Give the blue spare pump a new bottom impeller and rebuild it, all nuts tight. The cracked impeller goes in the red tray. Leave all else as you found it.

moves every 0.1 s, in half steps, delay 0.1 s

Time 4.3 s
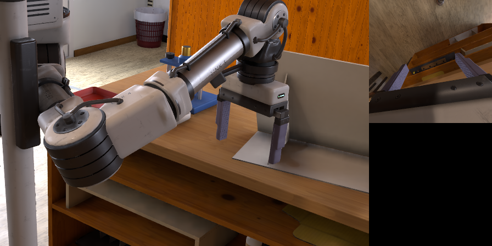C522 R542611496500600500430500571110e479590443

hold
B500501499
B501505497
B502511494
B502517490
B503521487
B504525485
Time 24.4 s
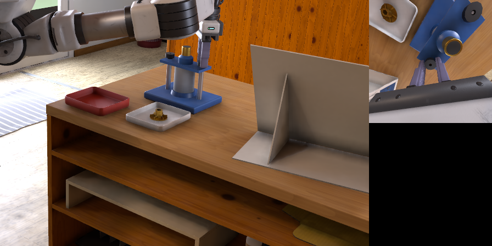C522 R526622658500600500458500591024e506571570

R500498500502380500500e504516502
R500498500502380502500
R500498500502382502500e502512500
R500498500502382502500
R500498500502382502500e502512500
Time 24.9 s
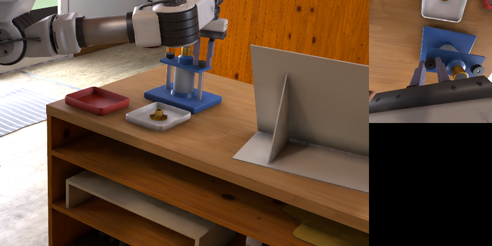C522 R526622658500600499400500501024e507575570

R502498500502382502500
R502498500502382502500e502512502
R502498500502382502500e500506498
R502498500502380500500
R502498500502380500500e502512502
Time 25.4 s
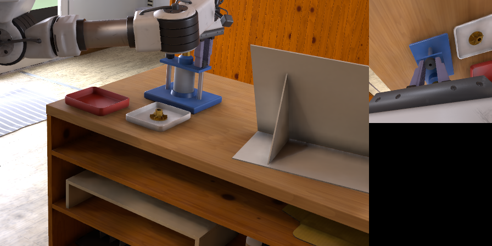C522 R526622658500600500455500411024e507578570

R502498500502382500500e502506504
R502498500502382500500
R502498500502382500500e500506498
R502498500502382500500
R502498502502382500500e500504500
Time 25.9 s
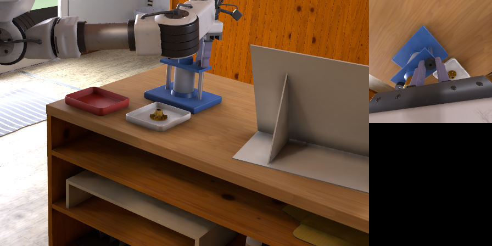C522 R526622658500600499561500421024e507580571

R502498502504390500511
R502498502504432500500
hold
hold
hold
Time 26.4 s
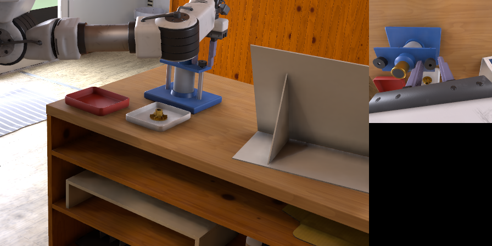C522 R526622658500600500592500462035e507581571

hold
hold
R500500500498550500500e500494502
R500500500498600500500e500492502
R500500500500616500500e498488496
R500502498500618500500
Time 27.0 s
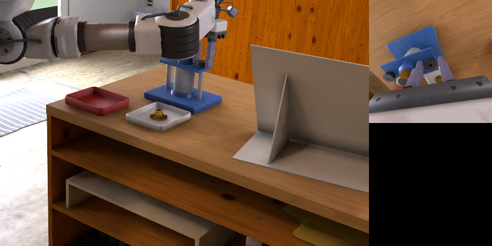C522 R526622658500600500556500417035e507580571

R500500498498618500500e498490496
R500498500498618500500
R500500502500620500500e500492502
R500500502500620500500
R500500500498618500500e498488498
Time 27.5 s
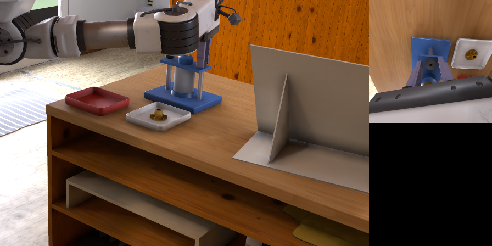C522 R526622658500600500449500414035e507578570

R500500500498618500500
R500500500500618500500e498486498
R500500500500618500500
R500500500500618500500e498488498
R500500500500618502500
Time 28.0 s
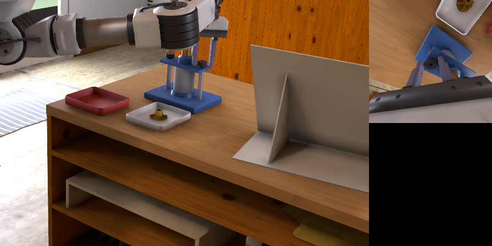C522 R526622658500600500400500508035e507575570

R500500498498620502500e496484496
R500500500498620500500
R500500500498618500500e496482498
R498500500500618500500
R500500500500618500500e496482498
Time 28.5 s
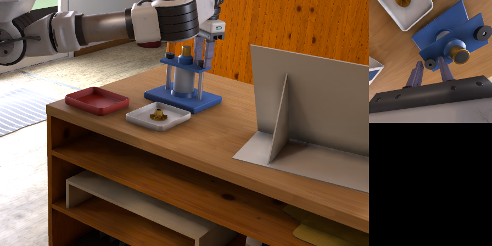C522 R526622658500600500464500593035e506571570

R500500500500618500500
R500500500498618500500e496482500
R500500500498610500477
R500500500500570500500
hold
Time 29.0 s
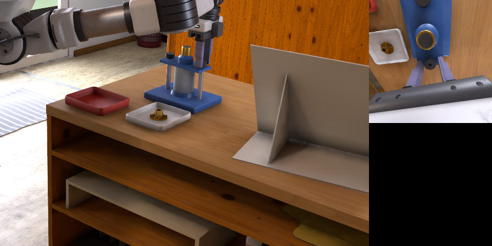C522 R526622658500600500556500583035e505567570

hold
R500498500500500500500
hold
R500498500500492500490e498492502
R500498500500450500490e500500502
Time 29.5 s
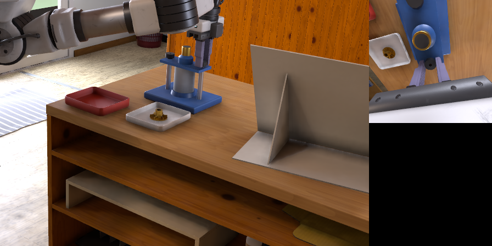C522 R526622658500600500556500583025e505566570

R500498502502406500500
R500498502502386500500e506522502
R500498500502382500500e504516500
R500498500502380500500
R500498500502380500500e504516502
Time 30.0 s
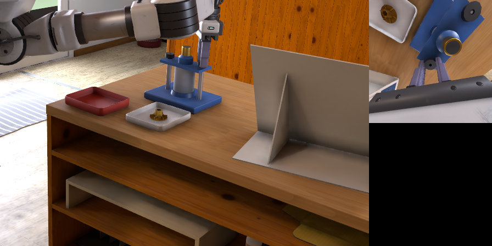C522 R526622658500600500469500595025e506570570

R500498500502382500500
R500498500502382502500e502514498
R500498500502382502500
R500498500502382502500e502512500
R502498500502382502500
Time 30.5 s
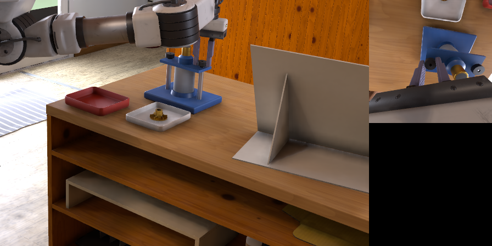C522 R526622658500600499401500514025e506574570

R502498500502380502500e502512500
R502498500502380502500
R502498500502382502500e502512502
R502498500502382502500e500504500
R502498500502382500500
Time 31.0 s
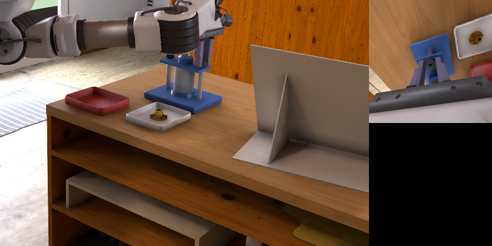C522 R526622658500600500454500411025e507578570

R502498500502382500500e502510504
R502498500502382500500
R502498500502382500500e500504498
R502498500502382500500
R502498500502382500500e500506498
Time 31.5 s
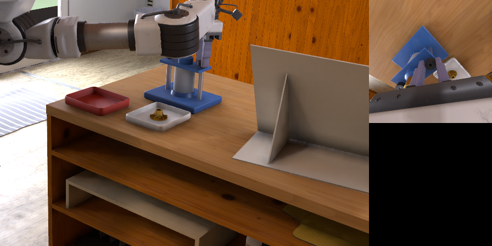C522 R526622658500600499560499420025e507580571

R502498502504388500510
R502498502504428502500
R502498502502474502500
hold
R500500500500500500500
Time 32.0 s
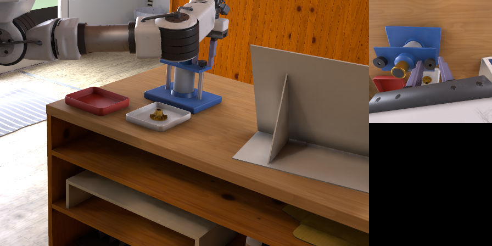C522 R526622658500600500593500463035e507582571

hold
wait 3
R500500500500550500500e498492494
R500500500500600500500
R500500500500616500500e500494498
R500500500500618500500
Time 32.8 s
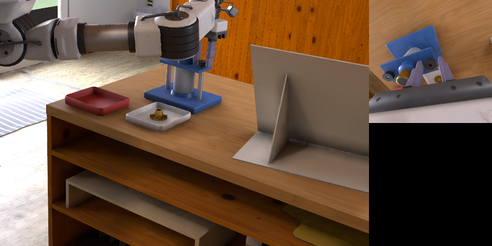C522 R526622658500600500565500424035e507581571

R500500500498620500500e498488496
R500502500498618500500
R500500500498618500500e498488498
R498500500500618500500
R500498500500618500500e498488496
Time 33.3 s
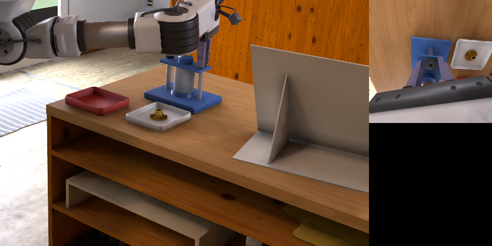C522 R526622658500600500450500413035e507578570

R500500500498618500500
R500500500498620502500e498488500
R500500500500620500500
R500500500500618500500e498486498
R500500500498618500500
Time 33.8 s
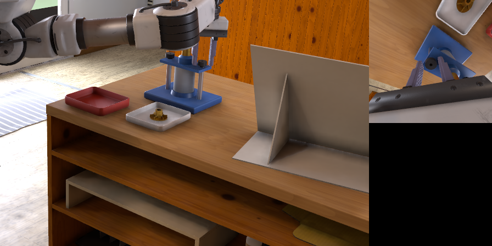C522 R526622658500600500400500507035e507575570

R500500500498618500500e498486502
R500500500500618500500
R500500500500618500500e496482496
R500500500500620500500
R500500500498620500500e496482500
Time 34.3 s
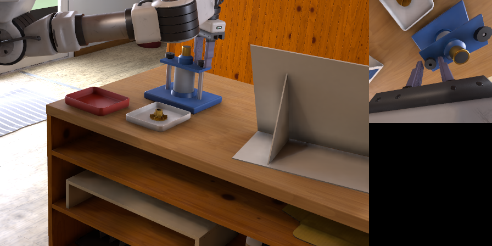C522 R526622658500600500463500593035e506571570

R500500500500618500500
R500500500500618500500e496482500
R500500500500610502478
R500498500500568500500
R500500500500524500500
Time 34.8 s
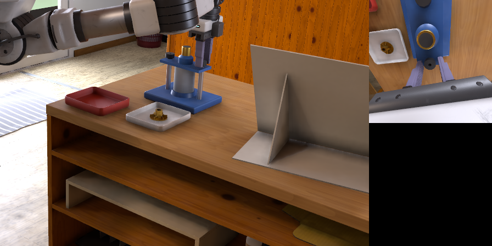C522 R526622658500600500555500584035e505567570

hold
hold
R500500500500500500500
R500500500500492500490
R500500500500450500490e500500500
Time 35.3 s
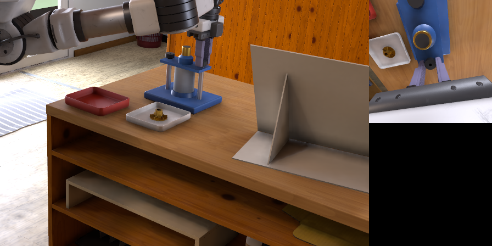C522 R526622658500600500555500584024e505567570

R500500502502406500500
R500498502502386500500e504518500
R500498502502382500500
R500498500502380500500e504516500
R500498500502380500500
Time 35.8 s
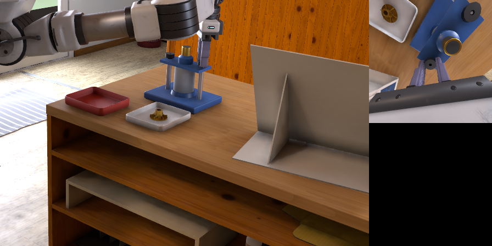C522 R526622658500600499458501591024e506571570

R500496500502382502500e502512498
R500496500502382502500
R500496500502382502500e502514500
R500496500502382502500
R502494500502380502500e502512500
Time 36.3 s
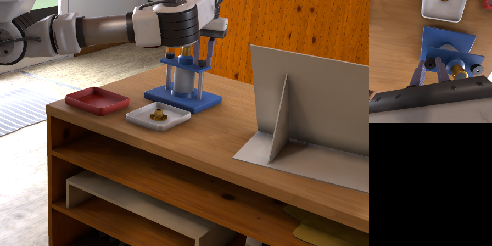C522 R526622658500600499400500502024e507575570

R502494500502380502500
R502494500502382500500e502510502
R502494500502382500500e500502500
R502494500502382500500
R502492500502382500500e500506500
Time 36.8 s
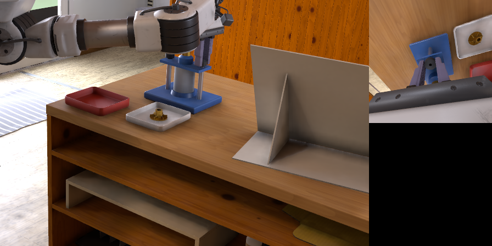C522 R526622658500600500455500411024e507578571

R502492500502382500500e500502500
R502492500502382500500e500504500
R502492500502382500500e502510504
R502490500504380500500e502510502
R502490502504380500500e500502498
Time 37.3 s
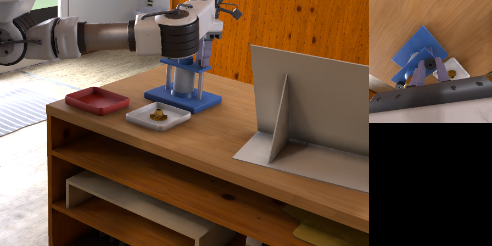C522 R526622658500600499561500421024e507581571

R502490502504390500500
R502492500502432500500
R502500500500476500500
hold
hold
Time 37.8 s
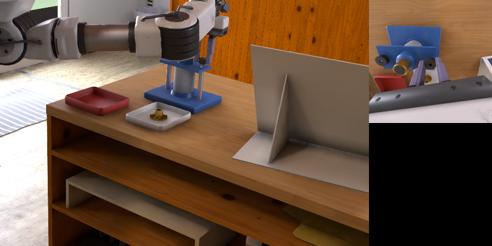C522 R526620658499600500593500463024e507581571

R500490500500520500500
R504478500500544500500e498480500
R516476496500572498500e496458500
R534484491498596500500e492452494
R559508484500606500500e496474496
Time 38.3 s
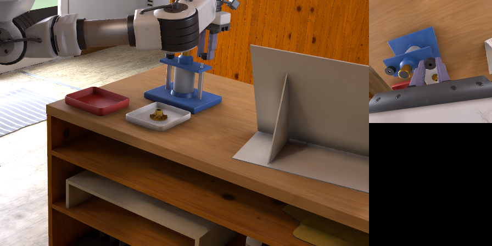C522 R530616657500600500562500422024e507574571

R581530480500606500500e500502500
R591544479500606500500e504516508
R591550479498606500500e504518516
R591552477498608498500e503522518
R591554477500608498500e505528524
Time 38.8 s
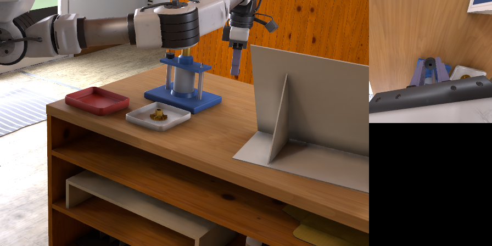C522 R553627651499600500467500406024e507577574

R589556479500606500500e503526534
R589558481498606500500e499534546
R587560481498606498500
R581562480498602498500
R562558486498582498500
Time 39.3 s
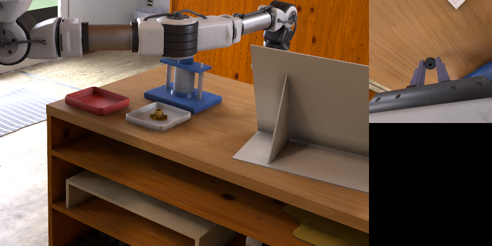C522 R575641645499600500405499468024e507585584

R540552493500556498500
R520536497500530498500
R506520500500510500511
R500508502
R498506502
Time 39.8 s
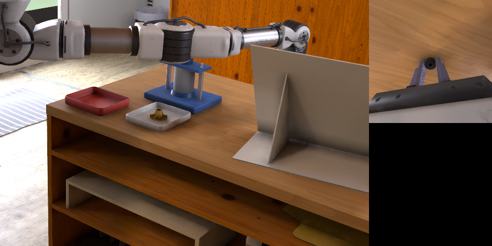C522 R582651643500600500400500504025e505591597

R500506500
hold
hold
hold
hold
R500482500500518500500
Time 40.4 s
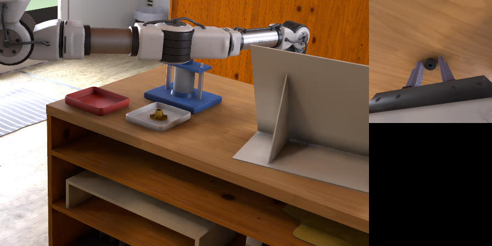C522 R582652643500600500400500504035e505591597

R496460502500538500500
R482432507498562500500
R462414515498580500500e507450452
R437416522500586500500
R419426528500586502500
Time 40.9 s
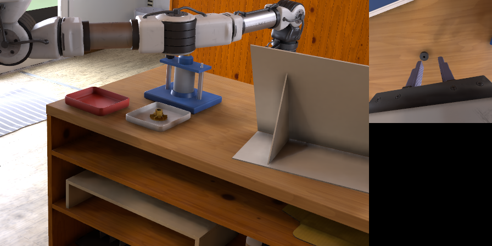C522 R574634647501600500420501560035e507582586

R407434535500588502500
R397442541498590502500e497464466
R391446543500592502500e497462476
R389450543500594502500e494466484
R389454543500592504500e494468496
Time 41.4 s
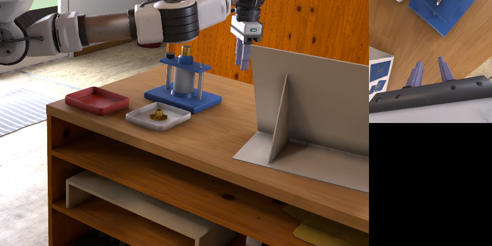C522 R550620656501600500484500599035e507574578

R389456545500592502500e494468508
R387462547500594502500e492466512
R385466547500594502500e489462520
R387472545500592502500e487462524
R393478543500590502500e487466528
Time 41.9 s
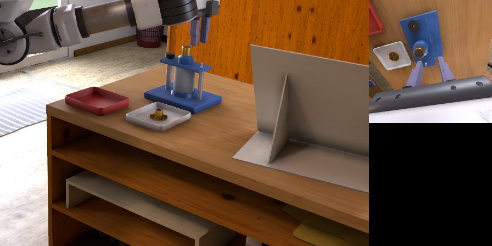C522 R516608670501600500572499570035e504562581

R419492532500576502500e491478524
R449504520500554502500e494486516
R476508509500530502500
hold
hold
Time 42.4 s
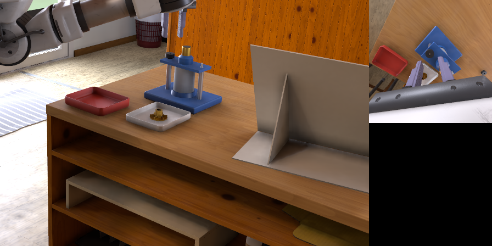C522 R504608674500600500594500533035e502559584

R500502500500500500500
hold
hold
R500510500500508500500
R498524502500516500500
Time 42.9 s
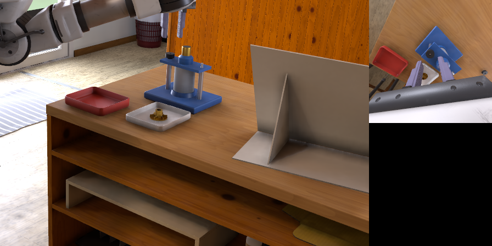C522 R504609674500600500595500531035e502559584

R498544502500514500500
R498560500
R500556500
R500538500500500500477
R500520500e502504498
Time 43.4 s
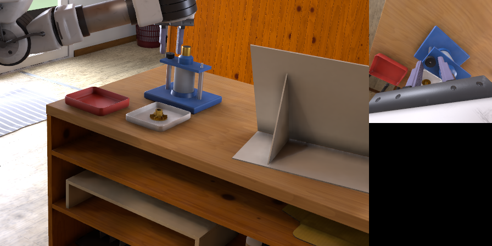C522 R503622675500600500597500525035e504565584

R500510500
hold
hold
hold
hold
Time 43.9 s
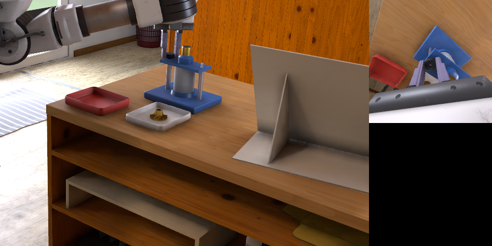C522 R503623675500600500597500525025e504565584

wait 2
R502500500502452500500
R502498500502406500500e504516498
R502498500502390500500
R502498500502388500500e504518500
R502498500502386500500
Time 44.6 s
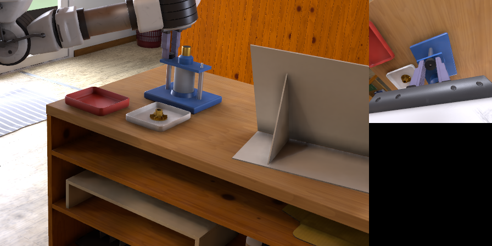C522 R503623675500600500552500585025e505569584

R502498500502388500500e504518500
R502498502502388500500
R502498502502388500500e504518502
R502498502502388500500e502512500
R502498502502386500500
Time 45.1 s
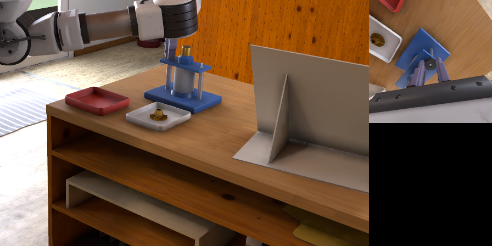C522 R503623674500600499461501592025e506573584

R502498502502386502500e502514500
R502498502502388502500
R502498502504388502500e502512500
R502498502504388502500
R502498502502388502500e502514500
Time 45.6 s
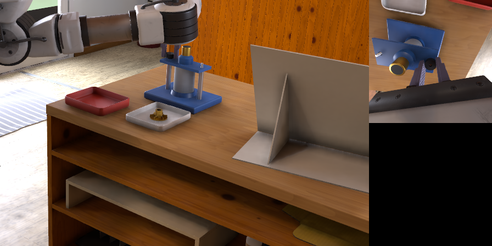C522 R503623674500600499400500501025e506577585

R502498504502388502500
R502498504502386502500e502512500
R500498502502386502500
R500498502502388502500e500506500
R500498502502388502500
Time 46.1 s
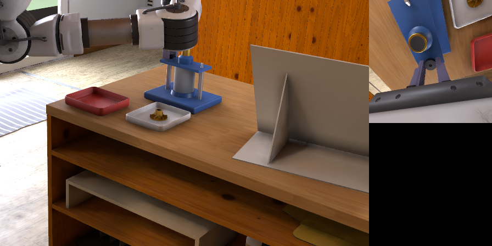C522 R503623674500600500450500413025e507580585

R500498502502388502500e500506502
R500498502502388502500
R500498502502388500500e500506504
R500498502502388500500e500490496
R500498502502388500500e498474494
